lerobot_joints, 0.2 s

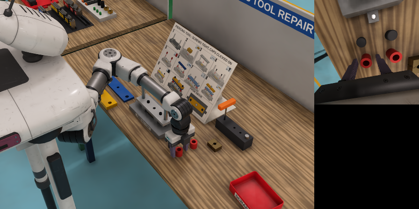R joints -48 93 97 128 93 83 9, 603 -102 22, 1 1 -100, 100 0 1, 52. Torso joints 661. Base. Camera -26 -871 1140, 42 62 -66, 82 -57 -1
{"j1.pos": -47.8, "j2.pos": 92.7, "j3.pos": 97.4, "j4.pos": 128.2, "j5.pos": 92.9, "j6.pos": 82.8, "j7.pos": 9.3, "grip.pos": 47, "t1.pos": 660.8, "forward.pos": 0.0, "left.pos": 0.0, "turn_left.pos": 0.0}

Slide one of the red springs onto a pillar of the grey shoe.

{"j1.pos": -47.8, "j2.pos": 92.6, "j3.pos": 97.8, "j4.pos": 128.2, "j5.pos": 93.3, "j6.pos": 82.5, "j7.pos": 9.2, "grip.pos": 47, "t1.pos": 660.8, "forward.pos": 0.0, "left.pos": 0.0, "turn_left.pos": 0.0}
